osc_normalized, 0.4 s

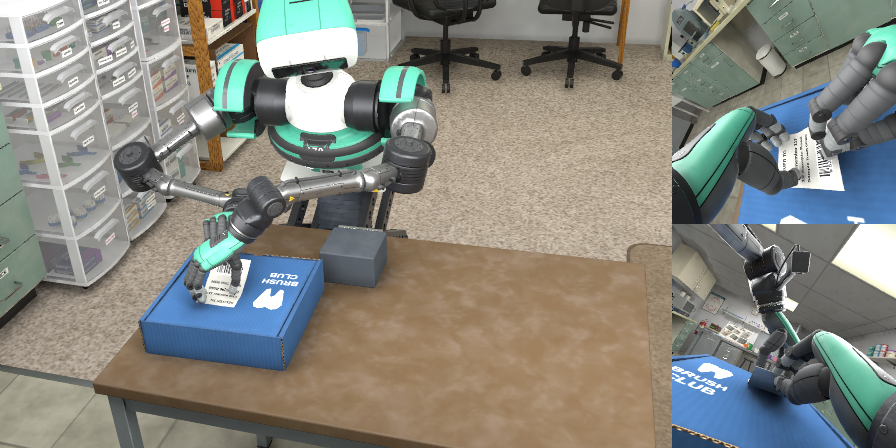R 628 -33 115, 84 25 -48, 50 -2 86, 0, tips 15 42 123, 24 52 125, 6 53 125, -10 43 56, -22 42 51. L 701 -31 93, 2 -3 -100, -42 91 -3, 40, tips 15 -19 124, 21 -74 125, 4 -74 125, -12 -75 121, -27 -77 109. Base. Camera 1818 584 926, -83 -27 -49, -29 96 -5

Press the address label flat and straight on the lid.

[0.000, 0.000, 0.000, 0.000, 0.000, 0.000, 1.00, 0.000, 0.000, 0.000, 0.000, 0.000, 0.000, 0.000, 0.000, 0.000, 0.000, 0.000, 0.000, 0.000, 0.000, 0.000, 0.004, -0.001, -0.039, 0.000, 0.000, 0.000, 0.17, 0.000, 0.000, 0.000, 0.000, 0.000, 0.000, 0.000, 0.000, 0.000, 0.000, 0.000, 0.000, 0.000, 0.000, 0.000, 0.000, 0.000, 0.000]
